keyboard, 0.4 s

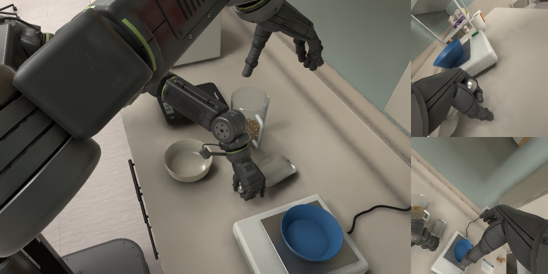R 109 283 419, 0 100 0, 94 0 34, 81, tips 13 -10 103, 18 89 104, 3 90 105, -11 90 102, -24 88 86. L 98 720 456, -1 100 -5, -57 3 82, 9, tips 10 -3 106, 16 -26 84, 5 -24 71, -8 -22 72, -28 -64 94. Camera 737, 0 73 68, 100 1 0

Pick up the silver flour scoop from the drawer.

L> z7 thumb 0 4 -1 index 0 1 -5 middle 0 -2 -3 ring 4 1 -11 little 6 14 -2
